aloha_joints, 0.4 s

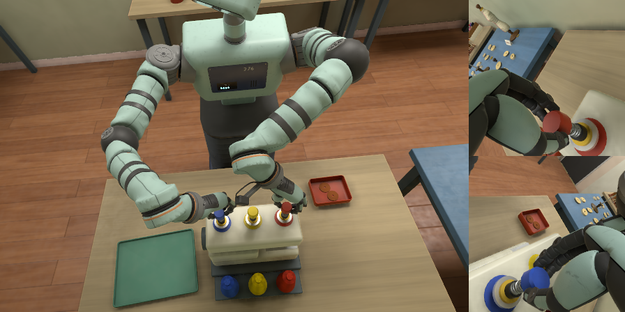R joints 90 41 -46 66 150 -114 -27, 567 -85 274, 1 4 -100, -36 93 3, 20, tips 13 22 104, 21 54 105, 6 55 106. L joints 132 31 -112 78 142 -116 171, 566 84 272, 0 0 -100, -33 -94 0, 20, tips 12 -22 104, 20 -55 105, 5 -55 105. Torso joints 186. Base. Camera 817 -31 903, -55 -1 -83, 7 100 -6
[2.305, 0.545, -1.955, 1.364, 2.475, -2.023, 2.993, 0.25, 0.012, -0.022, 0.104, 0.020, -0.055, 0.105, 0.005, -0.055, 0.105, 1.563, 0.720, -0.800, 1.153, 2.610, -1.990, -0.466, 0.25, 0.013, 0.022, 0.104, 0.021, 0.054, 0.105, 0.006, 0.055, 0.106, 0.186, 0.000, 0.000, 0.000]

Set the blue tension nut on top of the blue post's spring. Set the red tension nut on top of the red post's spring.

[2.308, 0.542, -1.967, 1.364, 2.473, -2.008, 2.984, 0.06, 0.013, -0.036, 0.100, 0.019, -0.046, 0.103, 0.005, -0.049, 0.103, 1.558, 0.718, -0.800, 1.152, 2.606, -1.986, -0.471, 0.07, 0.013, 0.036, 0.100, 0.020, 0.048, 0.103, 0.005, 0.047, 0.103, 0.187, 0.000, 0.000, 0.000]
